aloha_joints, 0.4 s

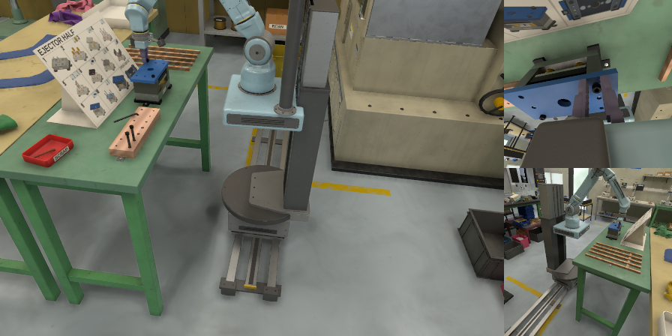R joints 6 30 10 110 -21 48 1, 535 15 948, 1 -1 -100, -7 -100 0, 17. Torso joints 514. Base. Camera 17 1475 1597, 2 -78 -63, -100 -7 4
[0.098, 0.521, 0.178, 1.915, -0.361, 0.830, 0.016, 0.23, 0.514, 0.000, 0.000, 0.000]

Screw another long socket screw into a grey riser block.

[0.119, 0.499, 0.180, 1.962, -0.351, 0.803, 0.000, 0.22, 0.514, 0.000, 0.000, 0.001]
